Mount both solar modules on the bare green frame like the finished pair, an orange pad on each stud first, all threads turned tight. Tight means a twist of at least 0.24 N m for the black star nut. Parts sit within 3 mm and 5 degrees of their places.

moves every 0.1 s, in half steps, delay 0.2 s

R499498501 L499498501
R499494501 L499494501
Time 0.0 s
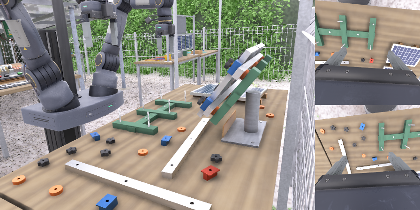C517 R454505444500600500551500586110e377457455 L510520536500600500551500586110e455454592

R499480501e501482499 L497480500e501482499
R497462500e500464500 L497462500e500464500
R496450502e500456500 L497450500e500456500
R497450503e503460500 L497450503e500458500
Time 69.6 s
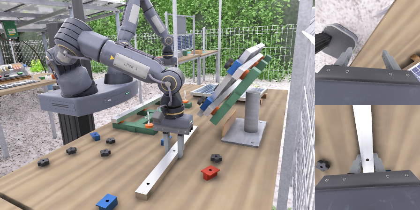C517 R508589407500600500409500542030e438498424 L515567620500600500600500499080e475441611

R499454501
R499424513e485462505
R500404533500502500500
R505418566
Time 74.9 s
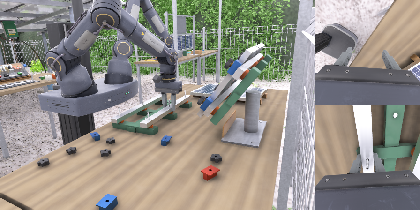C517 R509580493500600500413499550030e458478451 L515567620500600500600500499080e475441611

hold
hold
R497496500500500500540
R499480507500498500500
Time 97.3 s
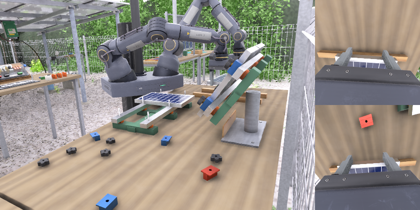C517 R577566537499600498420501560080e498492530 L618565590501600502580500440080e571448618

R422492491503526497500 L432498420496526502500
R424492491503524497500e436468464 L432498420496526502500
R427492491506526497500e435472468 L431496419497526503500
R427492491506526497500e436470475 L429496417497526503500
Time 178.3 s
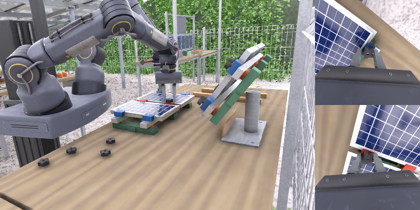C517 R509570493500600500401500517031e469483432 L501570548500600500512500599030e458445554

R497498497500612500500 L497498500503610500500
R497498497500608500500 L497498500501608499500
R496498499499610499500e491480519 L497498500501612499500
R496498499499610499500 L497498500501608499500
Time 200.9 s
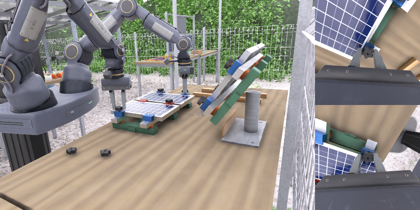C517 R457569472500600500402500517031e427457424 L531570531500600500521500598030e467467547

R499500499501610499500 L497498500501610499500
R497500500500612500500 L497498500500612500500
R497500500500610500500 L497498500500610500500
R497500500501608499500 L497498500501608499500
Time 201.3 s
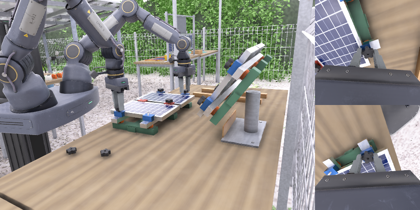C517 R457569472500600500448500585031e424452431 L531570531500600500587500549030e468469553

R497500500501610499500e492488530 L499498499501612499500
R497500500501610499500 L499498499500610500500
R497500500501610499500 L499498499499610499500
R497500500501612499500 L499498499499612499500
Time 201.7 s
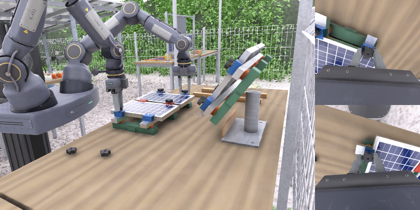C517 R457569472500600500529500596031e422449439 L531570531500600500595500468030e469471559

R497500500501612499500 L499498499499614499500
R497500500501602499500 L499498499499602499500
R497500500501564499500 L499498499499564499500
R497500500501522499500
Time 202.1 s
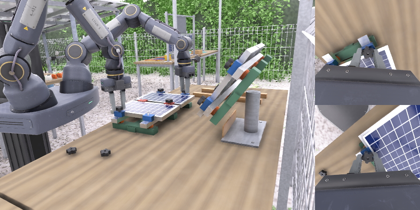C517 R457570472500600500586500552031e419446448 L531570531500600500549500413030e469474564

hold
L499498499499500499500
hold
R497500500500498500513 L497498500500500500513
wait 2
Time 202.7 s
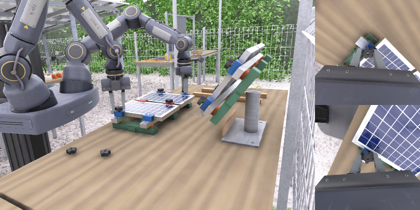C517 R457570472500600500599500515031e418445451 L531570531500600500512500401030e470475566

hold
L497498497
hold
R499498499501492499500 L497498497500492500500
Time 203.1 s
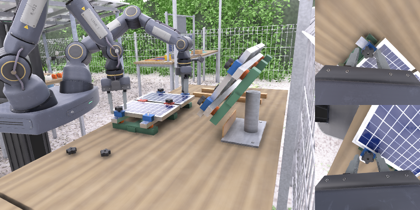C517 R457570472500600500599500515044e418446451 L531570532500600500512500401043e470475566

R500498500501452499500 L499498499500452500500
R501498501500408500500 L500498497500408500500
R501500501500388500500 L500498497500388500500
R497500500500384500500e517514451 L499498499500382500500
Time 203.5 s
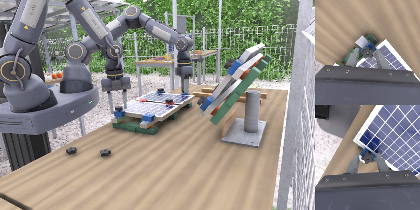C517 R457570472501600500595499531044e418446449 L531570531500600500527500404043e470475565

R496498499499386499500 L499498499500384500500
R496498499499382499500 L499498499500382500500
R497500500500386500500 L497496500500386500500
R499500499500384500500 L496496502500384500500
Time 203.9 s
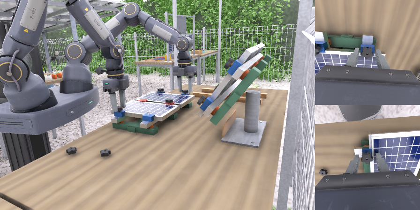C517 R457570472501600500538500592044e422448440 L531570531500600499591500459043e469472559

R499500499500382500500 L497498500500382500500
R496500499500384500500 L497498500500384500500
R496498499500384500500 L497498500499384501500
R496498499499384499500 L497498500499384501500
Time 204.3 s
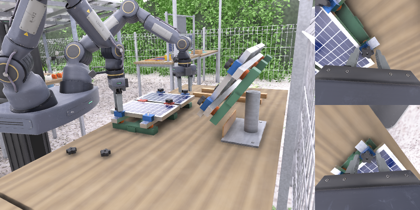C517 R457570472501600500464500593044e424452432 L531570531500600499595500533043e468469554

R499500499499384499500e514526461 L497500500500384500500
R499500499500384500500 L497498500500384500500
R497498497500386500500 L496498499500386500500
R499498499500384500500 L496498499500384500500
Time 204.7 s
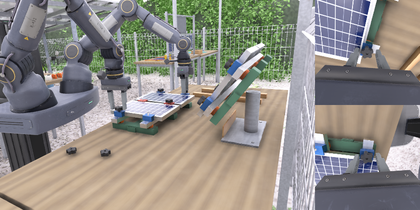C517 R457570472501600500405501531044e427456424 L531570531500600499534501594043e467467547

R499500499500386500500 L496498499499384501500
R499500499500384500500 L499498499499382501500
R497500500499382499500 L499500499500384500500
R497500500500392497460 L497498500500394500460
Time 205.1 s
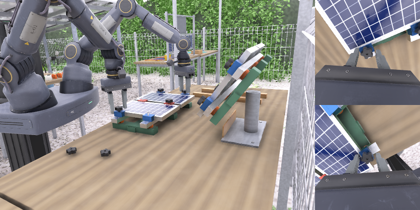C517 R457570472500600500421500438044e429462417 L531570531500600500441500581043e466466540

R499498499500432500460e507522480 L497498500500432500460
R500498500500478500460 L497498500500478500460
hold
R497500500500500500466 L497498500500500500469
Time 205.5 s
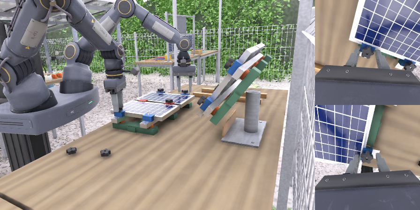C517 R457570472501600500480500402044e431467412 L531570531500600500403500524043e466466533

hold
R497500500500508500500 L497498500500508500500
R497500500500550500500 L497498500500548500500
R497500500500592500500 L499498501500592500500
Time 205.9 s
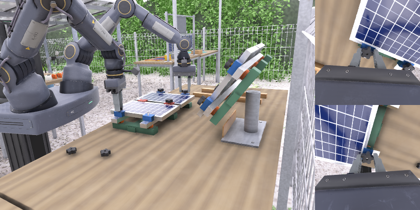C517 R457570472501600500484500401031e431467412 L531570531500600500402500520030e466466533

R496500502500612500500 L499498501500614500500
R496500502500618500500 L499498501500618500500
R496500502501616501500 L499498501500616500500
R496500502501616501500e493480526 L500498500500616500500
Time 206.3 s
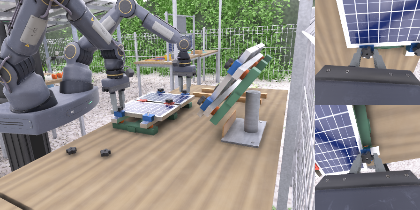C517 R457570472501600500433500426031e430463416 L531570531500600500429500570030e466466538

R497500503500618500500 L500498500499618499500
R497500503500616500500 L500498500500616497500
R499500501501614499500 L499498499500614497500
R499500501501616499500 L500498497500614500500
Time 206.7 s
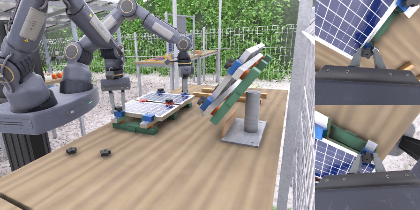C517 R457570472500600500400500506031e427457423 L531570532500600500510500600030e467467546

R499500501500616500500 L500498497500616500500
R499500501500614500500e493486529 L500498497500616500500
R500500500501618499500 L498498496499618499500
R500500500501616499500 L497498497499616499500
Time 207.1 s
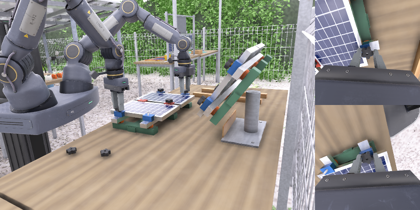C517 R457570472500600500440500580031e425452431 L531570532500600500582500558030e468469552

R500500500500614500500 L497498497499614499500
R500500500500614500500 L497498497500614500500
R500500500501614499500 L497498497500614497500
R499500499501616499500 L497498497499616499500
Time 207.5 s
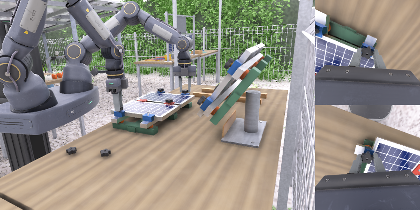C517 R457570472500600500524500597031e422449438 L531570531500600500596500472030e469472559

R499500499501614499500 L496498496500614500500
R499500499501610499500 L496498499500610500500
R499500499500568500500 L496498499500570500500
R499500499500522500500 L496498499500524500500
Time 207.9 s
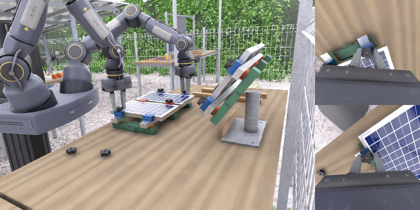C517 R457570472500600500590500545031e419446448 L531570531500600500542500409030e470475564

hold
hold
R499500499500500500512 L496498499500498500512
hold
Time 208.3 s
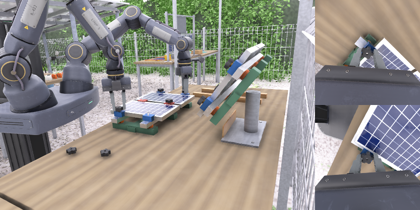C517 R457570472500600500599500515031e418446451 L531570531500600500511500401030e470476565

hold
hold
hold
hold
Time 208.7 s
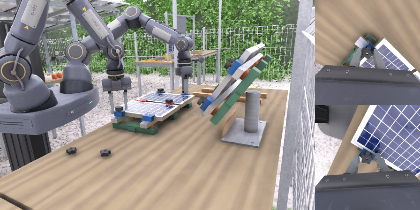C517 R457570472500600500599500515043e419446451 L531570531500600500511500401030e470476566

hold
hold
R499498499501492499500 L499498499500492500500
R497498500501452499500 L499498499500454500500
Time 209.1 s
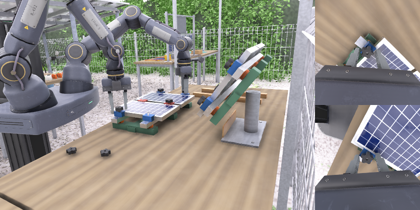C517 R457570472500600500599500515043e419446451 L531570531500600500512500401042e470476566

R496498499500412500500e514508461 L499498499500412500500
R496500499499392499500 L500498500500392500500
R499500499499392499500 L500498500500392500500
R497498500500392500500 L497498500500390500500
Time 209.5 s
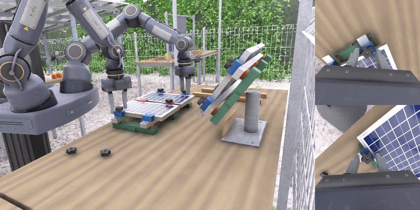C517 R457570472500600500588500548043e420447447 L531570531500600499545500411042e469474564

R497498500500390500500 L497498500500390500500
R496500499500390500500 L500498500500390500500
R496500499500392500500 L499498501500390500500
R497500500500390500500e515520460 L497498500500390500500
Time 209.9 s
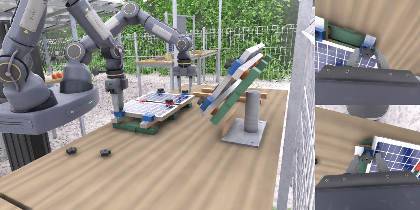C517 R457570472501600500523500597043e422449438 L531570531500600499596500473042e469471558

R497500500499390499500 L497498500500390500500
R499498499499392499500 L497498500500392500500
R497498497500390500500 L497498500499390501500
R497498497500390500500 L496498499499390501500
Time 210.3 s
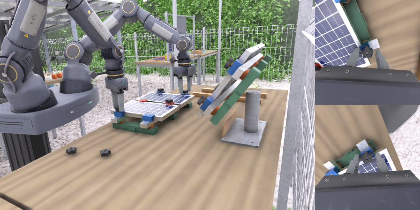C517 R457570472501600500435500576043e425453430 L531570531500600500578500562042e468469553

R497500500500388500500 L497498500500388500500
R497500500500390500500e514528464 L497498500500390500500
R499500499500392500500 L496498499500392500500
R499500499499390499500 L496498499500390500500
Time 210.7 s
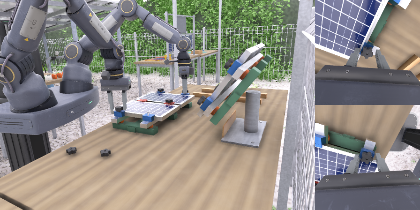C517 R456570472500600500401500512043e427457423 L531570531500600500516500599042e467467546

R499498499499388499500 L496498499499388501500
R499498499500390500500 L497498500499390501500
R499500499500390500500 L499498499500390500500
R499500499500390500500e511532470 L499498499500390500500
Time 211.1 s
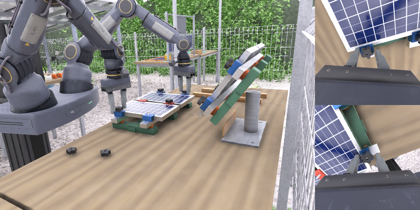C517 R457570472500600500431500428043e430462417 L531570531500600499430500572042e466466539

R499498499500390500500 L496500499500390500500
R500498500500390500500 L497500500500390500500
R499500501500396500460 L499498499500396500460
R499500501500434500460 L499498499500436500460
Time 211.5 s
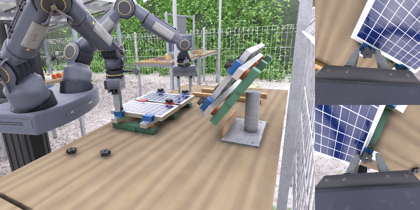C517 R457570471500600500497500400043e432468411 L531570531500600500400500507042e466467532

R497500500500478500460 L497498500500478500460
hold
R497498500501500499469
hold
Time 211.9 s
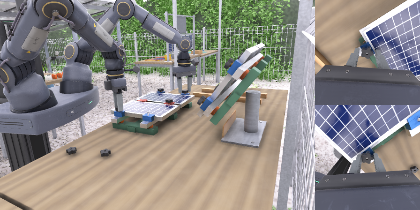C517 R457570472500600500545500411031e433472408 L531570531500600500409500458042e465467527

hold
L499498499500500500461
hold
hold
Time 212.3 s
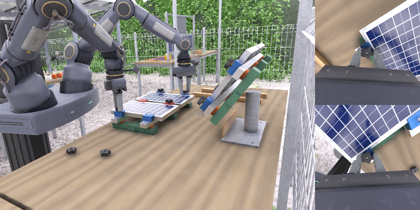C517 R457570472500600501546500411031e433472408 L531570531500600500409500458030e465467527

R497498500500508500500 L497498500500508500500
R497498500500548500500 L497498500500548500500
R497498500500588500500e497484516 L497498500500588500500
R497498500500608500500 L497498500500608500500
R497498500500610500500 L497498500500610500500
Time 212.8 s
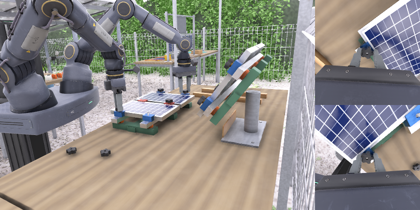C517 R457570472501600500532500405031e432470409 L531570531500600500404500472030e465467528

R497498500500608500500 L497498500499608499500
R497498500500612500500 L497498500499612499500
R497498500501612501500 L497498500500612500500
R497500500501612501500e494482522 L499498499500610500500
